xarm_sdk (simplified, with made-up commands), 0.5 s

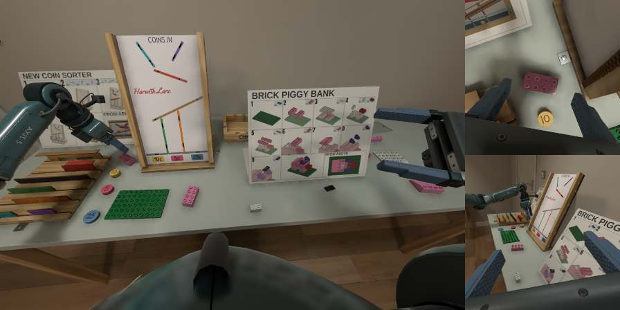R 311 -301 274, 47 88 -7, 85 -43 30, 110. L 574 370 89, 26 -15 -95, -54 -84 -1, 84. Base. Head -5 43. Camera 112 -7 440, 73 -6 -68, -9 -100 0
right.set_servo_cartesian([311.0, -301.4, 273.5, 103.1, -72.1, 139.3])
right.set_gripper_position(850)
left.set_servo_cartesian([574.1, 369.8, 88.9, -179.3, -17.4, -32.9])
left.set_gripper_position(649)
base.move(0.0, 0.0, 0.0)
head.move(-5.1, 43.1)

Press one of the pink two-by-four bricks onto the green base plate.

right.set_servo_cartesian([311.0, -301.4, 273.6, 103.1, -72.1, 139.3])
left.set_servo_cartesian([579.1, 367.5, 37.2, -179.5, -17.1, -32.2])
left.set_gripper_position(595)
base.move(-0.1, 0.0, 0.0)
